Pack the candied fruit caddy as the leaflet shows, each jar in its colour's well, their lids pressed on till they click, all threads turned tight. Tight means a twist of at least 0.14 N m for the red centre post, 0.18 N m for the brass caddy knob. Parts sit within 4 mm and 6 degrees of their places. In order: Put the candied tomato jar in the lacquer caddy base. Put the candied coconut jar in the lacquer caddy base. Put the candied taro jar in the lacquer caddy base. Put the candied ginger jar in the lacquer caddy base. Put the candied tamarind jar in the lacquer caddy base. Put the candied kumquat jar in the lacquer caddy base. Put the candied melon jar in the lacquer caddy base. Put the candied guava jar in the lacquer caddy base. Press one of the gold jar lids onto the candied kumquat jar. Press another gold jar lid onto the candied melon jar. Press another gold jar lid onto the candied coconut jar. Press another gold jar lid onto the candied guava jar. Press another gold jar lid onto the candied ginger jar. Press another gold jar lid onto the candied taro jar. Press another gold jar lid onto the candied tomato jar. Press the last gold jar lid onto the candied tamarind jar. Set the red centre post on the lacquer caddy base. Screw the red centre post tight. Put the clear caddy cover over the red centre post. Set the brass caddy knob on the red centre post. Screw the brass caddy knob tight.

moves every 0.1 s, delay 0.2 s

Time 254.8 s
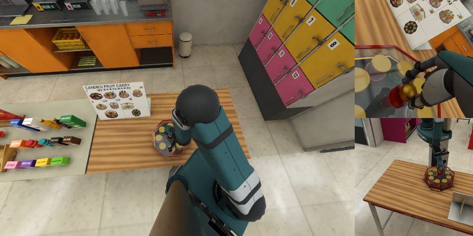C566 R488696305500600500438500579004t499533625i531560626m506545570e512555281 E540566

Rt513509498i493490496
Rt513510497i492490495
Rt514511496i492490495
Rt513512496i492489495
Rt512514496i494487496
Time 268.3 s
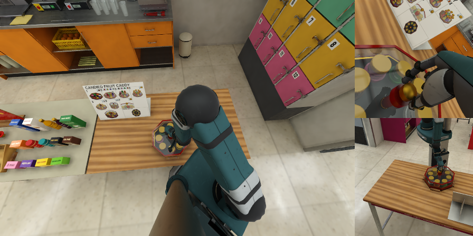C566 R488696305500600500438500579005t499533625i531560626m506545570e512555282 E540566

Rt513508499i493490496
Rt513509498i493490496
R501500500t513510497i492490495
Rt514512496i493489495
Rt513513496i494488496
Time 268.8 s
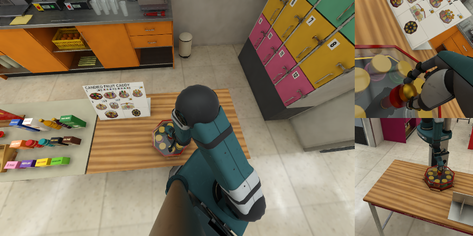C566 R488696305500600500438500579009t503530625i527563626m506545570e512555281 E540566

Rt511514496i495486496
Ri496486496
Rt503499500i497501500
Rt501496500i499503500
Rt500495500i500504500
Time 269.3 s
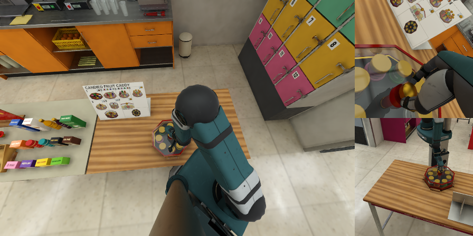C566 R488696305500600500438500579014t514527625i516568626m506545570e512556282 E540566

Rt495497499i504502499
Rt489500500i511499500
Rt484506500i515495500
Rt485508500i514492500
Rt493510499i506491499
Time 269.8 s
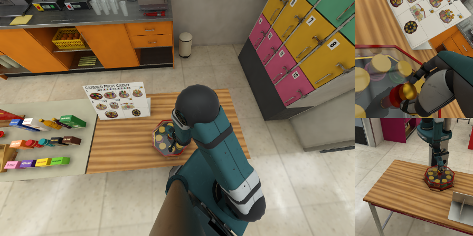C566 R488696305500600500439500579021t510522624i520571626m506545570e512555282 E540566

Rt504512499i498489498
Rt511514499i493486497
Rt513509500i493489497
Ri493490497
Rt512508499i493490496
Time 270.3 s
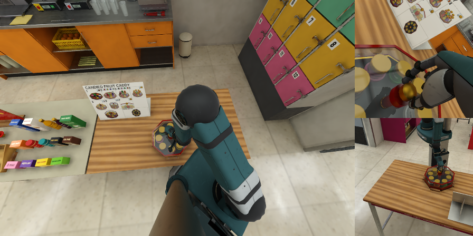C566 R488696305500600500439500579004t499534624i532560625m506545570e512555282 E540566

Rt512509498i492490496
Rt513509497
Rt513510497i492489496
Rt514512496i493488495
Rt513513496i494487495
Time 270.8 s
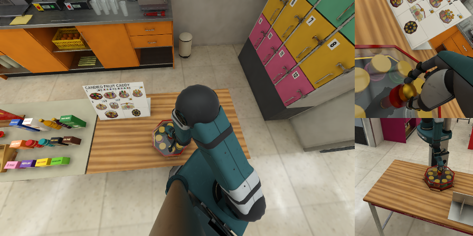C566 R488696305500600500438500579010t504530625i526564626m506545570e512555282 E540566

Rt511514496i495486496
Rt505499500i496500500
R500499499t502497500i498502500
Rt501495500i500504500
R500500500t498496500i502503500
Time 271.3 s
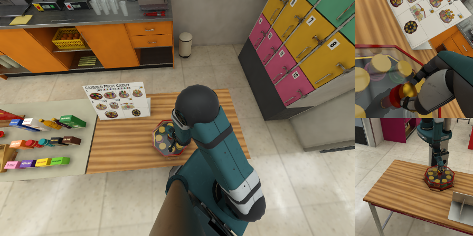C566 R488696305500600500438500579015t514526625i515568626m506545570e512556282 E540566

Rt491499500i508500500
Rt485504500i514496500
Rt484508499i515492499
Rt490509499i510492499
Rt500511500i501490499
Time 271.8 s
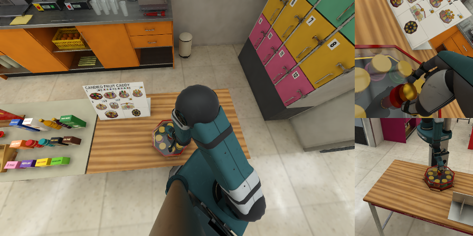C566 R488696305500600500438500579020t506522625i524570626m506545570e512555282 E540566

Rt508513500i494488498
R501500500t511514499i492486496
Rt512508500i493490497
Rt512508499
Rt513508498i493490496
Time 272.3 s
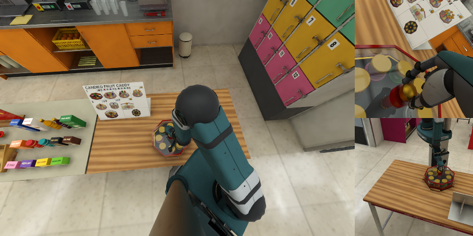C566 R488696305500600500438500579004t499533625i531560626m506545570e512555282 E540566

Rt513509498i493490496
Rt513510497i492489495
Rt513512496i492488495
Rt512513496i493487495
Rt511514496i495486496
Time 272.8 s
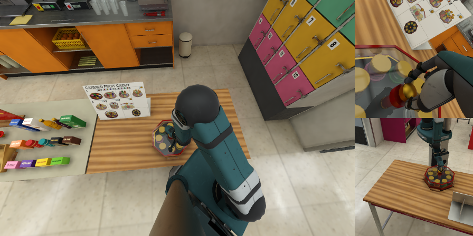C566 R488696305500600500438500579011t506528625i525565626m506545570e512555282 E540566

hold
R500499499t502499500i498501500
Rt500495500i499504500
Ri500504499
R500500500t494497499i505502499
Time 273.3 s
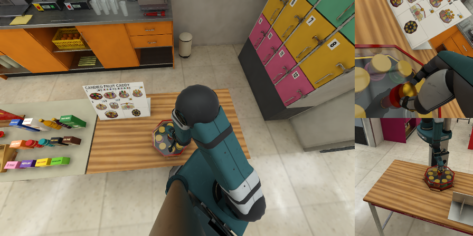C566 R488696305500600500438500579015t515526625i515568626m506545570e512556282 E540566

Rt487502500i512498500
Rt484506499i516494500
Rt486508500i513492500
Rt496510500i505491500
R501500500t505512500i496488498
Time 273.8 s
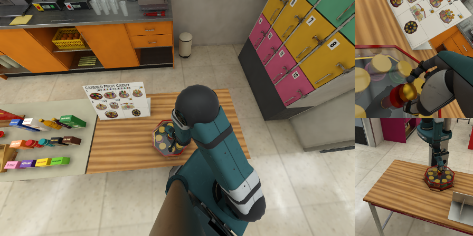C566 R488696305500600500438500579018t503524625i527569626m506545570e512555282 E540566

Rt511515499i492485497
Rt512509500i493489497
Rt512508499
Rt512508499i493490496
Rt512509498i492490496
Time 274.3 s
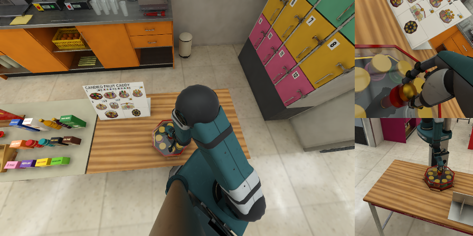C566 R488696305500600500439500579004t500533625i531561626m506545570e512556282 E540566

Rt513510497i492490495
Rt513511496i492489495
Rt513512496i493488495
Rt512513496i494487496
Rt510514496
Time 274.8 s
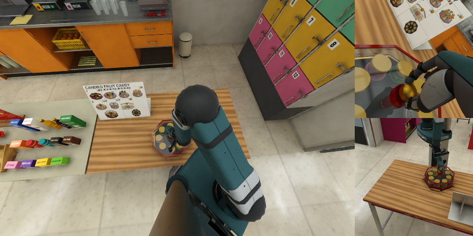C566 R488696305500600500438500579012t506528625i523566626m506545570e512556282 E540566

Rt504499500i497500500
Rt502497500i499503500
Rt500495500i499504500
Rt497497500i503502500
R500500500t490500500i509499500
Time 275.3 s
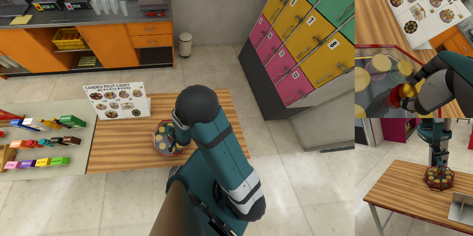C566 R488696305500600500438500579017t515525625i515570626m506545570e512556282 E540566

Rt485505500i515495500
Rt485508499i515492499
Rt492509499i508492499
Rt501511500i499490499
Rt509513499i493487497
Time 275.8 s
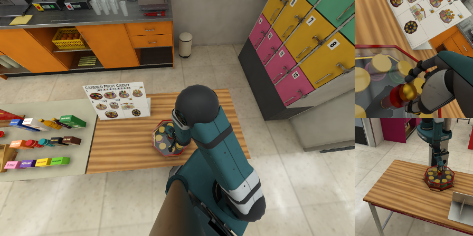C566 R488696305500600500438500579015t500526625i530567626m506545570e512556282 E540566

Rt511513499i492486496
Rt512508500i493490497
Rt512508499
Rt513508498i493490496
Rt513509497i493490495
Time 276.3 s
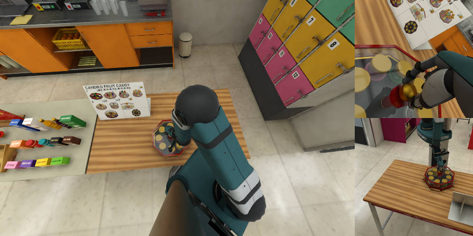C566 R488696305500600500439500579005t500533625i530561626m506545570e512556282 E540566

Rt513511497i492489495
Rt513512497i492488496
Rt513513496
Ri495486496
Rt509515496
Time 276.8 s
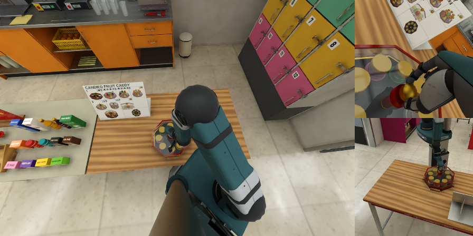C566 R488696305500600500438500579013t508527625i522566626m506545570e512556282 E540566

Rt502498500i498502500
Rt500495500i500505500
Rt499495500i502504500
Rt493498500i507501500
Rt486503500i513497500
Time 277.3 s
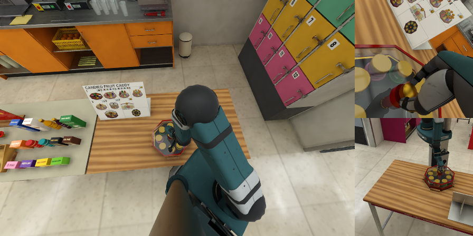C566 R488696305500600500438500579018t515524625i515570626m506545570e511556282 E540566

Rt483507500i515493500
Rt488509499i511492499
Rt498510499i503491499
Rt507513499i495488497
Rt511514499i492486496
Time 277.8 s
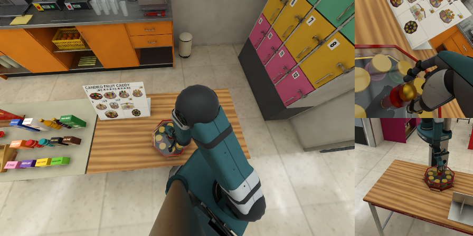C566 R488696305500600500438500579013t497527625i532565626m506545570e512556282 E540566

Rt512509500i493489497
Ri493490497
Rt513508499
Rt513509498i493490496
Rt514510497i493490496
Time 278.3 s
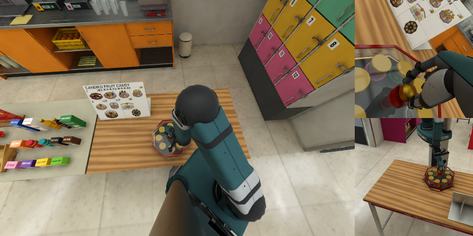C566 R488696305500600500438500579006t501532625i529561626m506545570e512556282 E540566

Rt514511496i492489495
R501500500t513513496i493488495
Rt512514496i494487496
Rt510515496
Rt503499500i497501500
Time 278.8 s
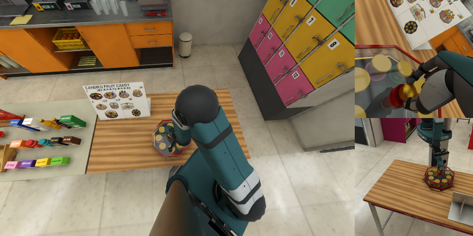C566 R488696305500600500438500579014t510527625i520566626m506545570e512556282 E540566

Rt501496500i499503500
Rt500495500i500504500
Rt496497500i504502500
R500500500t489501500i511499500
Rt484506500i515494500
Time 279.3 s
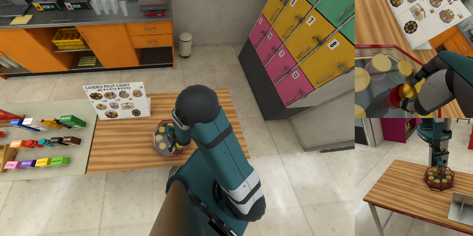C566 R488696305500600500438500579019t515523625i515571626m506545570e512556282 E540566

Rt485508499i514492499
Rt493509499i506491499
Rt503511499i498489498
Rt510514499i492487497
Rt513509500i493489497
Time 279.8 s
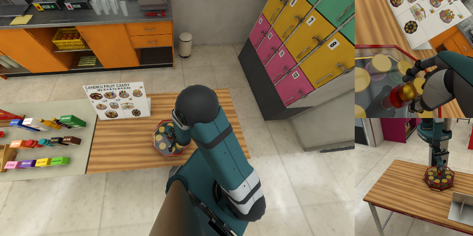C566 R488696305500600500438500579010t497529624i533563625m506545570e512556282 E540566

hold
Rt513508499i494490496
Rt513509498i493490496
Rt513510498i492490496
Rt514511497i492490496
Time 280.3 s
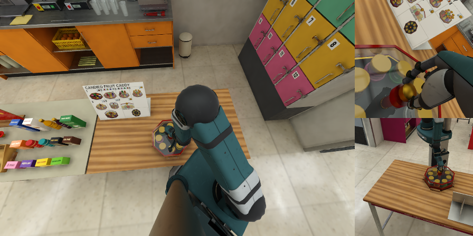C566 R488696305500600500438500579007t501531625i530561626m506545570e511556282 E540566

Rt513512496i492489495
Rt513513496i494487496
Ri496486496
Rt504500500i496500500
Rt502497500i498502500
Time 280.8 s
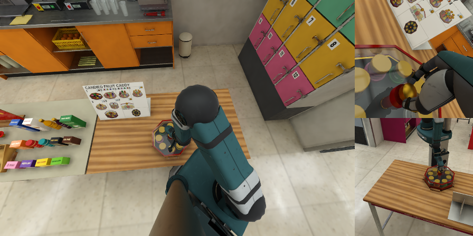C566 R488696305500600500438500579014t511526625i519567626m506545570e511556282 E540566

Rt501495500i499504500
Rt499497499i502503499
Rt492499500i508501500
Rt485504500i514497500
Rt484508500i516493500
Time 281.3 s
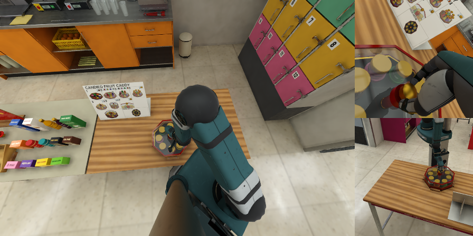C566 R488696305500600500438500579021t514522625i515571626m506545570e512556282 E540566

Rt490509500i510491500
Rt500511500i501490499
Rt508513499i494487497
Rt511514498i492486496
Rt512508499i493490497
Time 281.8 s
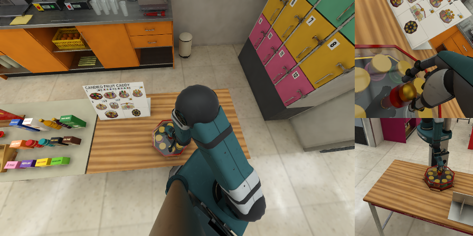C566 R488696305500600500438500579007t497531625i533562626m506545570e512556282 E540566

hold
Rt513508499i493490496
Rt513510498i493490496
Rt514511497i492490495
Rt514512496i492489495
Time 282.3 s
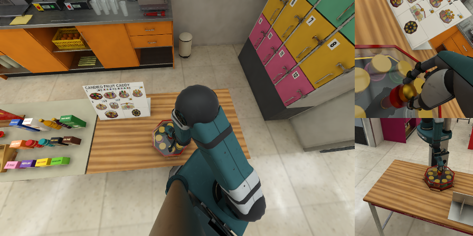C566 R488696305500600500438500579008t501530625i529561626m506545570e511556282 E540566

Rt513513496i493488496
Rt512514496i495487496
hold
Rt503499500i498501500
Rt501496499i499504500
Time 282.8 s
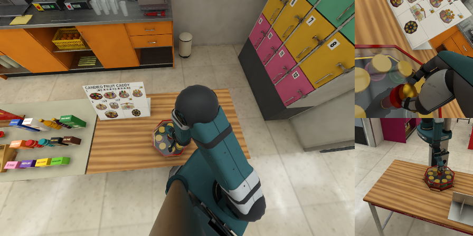C566 R488697305500600500438500579015t512526625i517567626m506545570e511556282 E540566

Rt499496500i500504500
Rt494498500i505502500
Rt488501500i512498500
Rt484506500i516494500
Rt486508500i513492500
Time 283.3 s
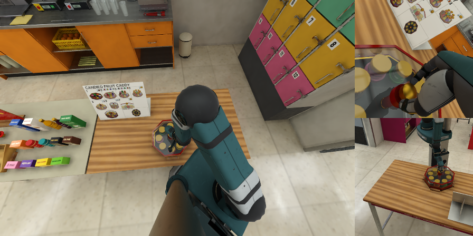C566 R488696305500600500438500579021t513522625i517571626m506545570e512556282 E540566

Rt495510499i504491499
Rt505513499i496488498
Rt511515498i492486496
Rt513509500i493490497
hold
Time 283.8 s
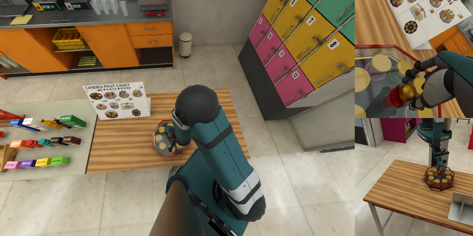C566 R488696305500600500438500579005t498533624i532560625m506545570e512556282 E540566

Rt513508499i494490496
Rt513509498i493490496
Rt513510497i492490495
Rt514511497i492489496
Rt513512496i493488495
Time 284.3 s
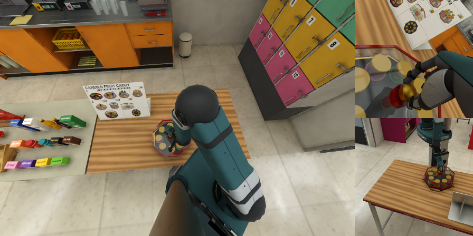C566 R488696305500600500438500579008t502530625i528562626m506545570e511556282 E540566

Rt513514496i495487496
Ri496486496
Rt504500500i496501500
Rt502497500i498503500
Rt501495500i500504500
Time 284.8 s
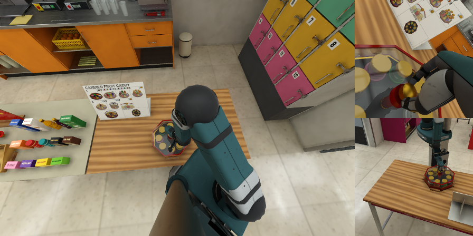C566 R488696305500600500438500579015t513526625i517567626m506545570e511556282 E540566

Rt498497499i504503499
Rt491500500i510500500
Rt485505500i515495500
Rt484508500i514492500
Rt491509499i507491499
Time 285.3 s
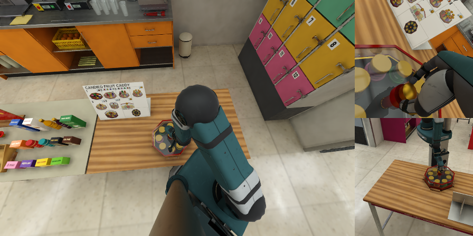C566 R488696305500600500438500579021t511522624i520571626m506545570e512556282 E540566

Rt501511499i499490498
Rt509514499i493487497
Rt511513499i492487497
Rt512508500i494490498
hold
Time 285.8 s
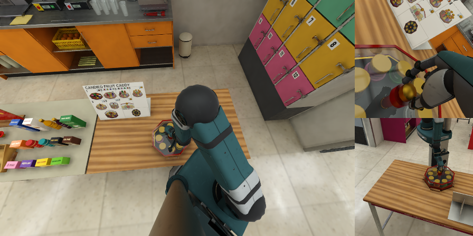C566 R488696305500600500438500579004t499533624i531560625m506545570e512556282 E540566

R501501500t512508499i495490496
Ri494490496
Rt512510498
Ri494490496
hold
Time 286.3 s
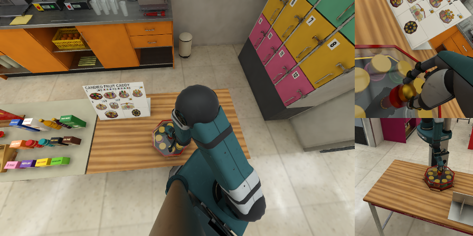C566 R488696305500600500438500579007t502531625i529562626m506545570e511556282 E540566

Rt511511498i495489496
hold
Rt505510498i497490497
Rt500502499i501498499
Rt497496500i503504500
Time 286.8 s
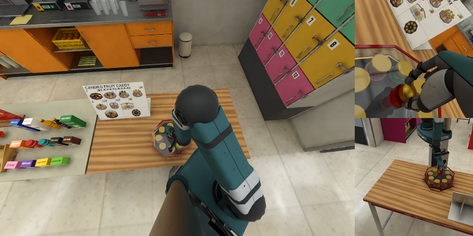C566 R488696305500600500438500579011t505529625i525565626m506545570e511556282 E540566

Rt498496500i501504500
Rt503495500i497505500
Rt509495500i492504500
Rt511496500i490503500
Rt499500500i501500500
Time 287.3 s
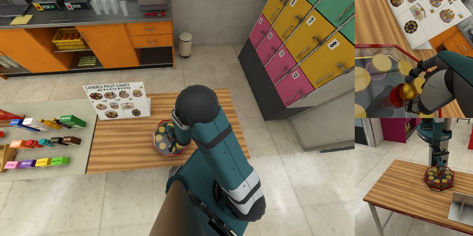C566 R488697305500600500439500579017t503525625i526569626m506545570e511556282 E540566

Rt501500500i499500500m500499502
Rt504500500i497500500m500499504
Rm500499504
Ri496500500
R499500501
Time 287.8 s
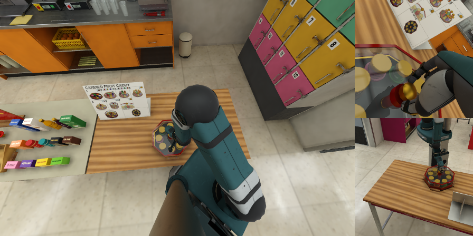C566 R488697305500600500439500579021t512522625i519572626m506544572e512556282 E540566

hold
hold
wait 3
R500499501
hold
hold
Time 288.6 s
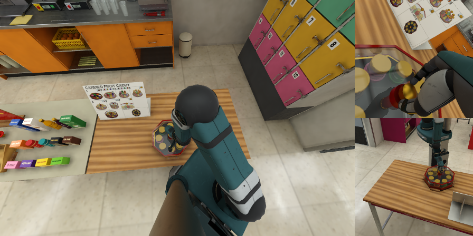C566 R488697305500600500439500579021t515522625i515572626m506544574e511556282 E540566

hold
Rt500506500i500492500
hold
Rt500501499i500492499
Rt500504499
Rt501509498i502490497m500500499
Rt501515497i502487496m500500497
Rt501517496i502485496
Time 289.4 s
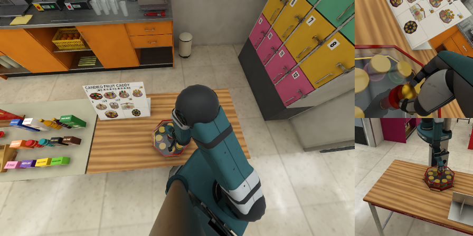C566 R488696306500600500439500579017t515523625i515566626m506544574e512556282 E540566

Rm500500497
Rm500500497
Rt501515497m500500497
hold
Rm500500497
hold
Rm500500497
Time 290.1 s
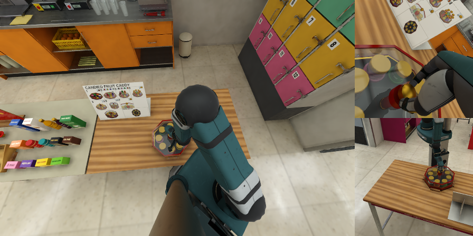C566 R488696306500600500439500579015t515524625i515565626m507544568e512556282 E540566

hold
Rm500500497
hold
hold
Rm500501499
hold
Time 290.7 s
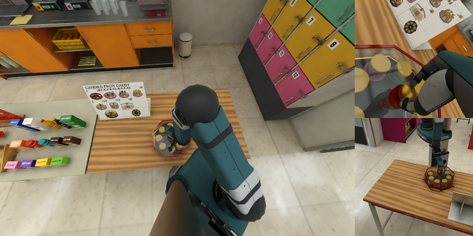C566 R488696306500600500439500579015t515524625i515566626m507544563e512556282 E540566

hold
Rt500508498i501492498m500499501
Rt500497500i500503500m500499502
Rt498495500i501505500m500499503
Rt493497500i507503500m500500503
Rt486502500i513498500m500500503
Rt484507500i516493500
Rt488509500i511492500m500500502
Rt498510500i503491499
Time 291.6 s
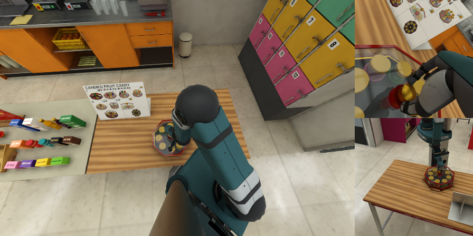C566 R488696306500600500439500579021t507521625i522569626m507544567e512556282 E540566

Rt507513500i495488498
Rt511514499i492486496m500500501
Rt512509500i493489497
Rt512508499i493490496
Rt513508499i493490496
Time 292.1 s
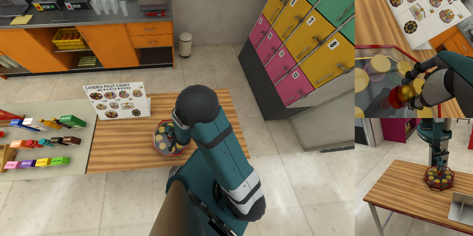C566 R488696306500600500439500579004t499532625i531559626m507544569e512556282 E540566

Rt513509498i492490495
Rt513510497i492489495
Rt514512497i493489495m500500501
Rt513513497i494488496
Rt512514497i495487496
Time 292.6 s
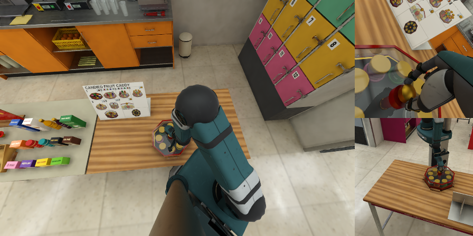C566 R488696306500600500438500579011t504527625i524563626m507544569e512556282 E540566

Rt511515496
Rt505499500i497501500
Rt503496500i499504500
Rt502496500i500505500
Rt496498499i504503499
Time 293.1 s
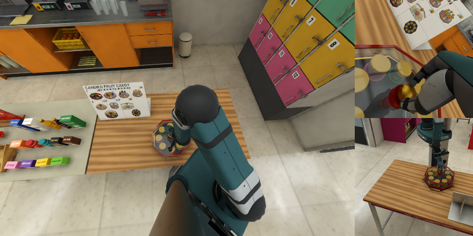C566 R488696306500600500438500579016t513524625i515566626m507544570e511556282 E540566

R500500500t489501500i511499500
Rt484506500i515494500
Rt485508500i513492500
R501500500t493509499i506491499
Rt504512499i498489498
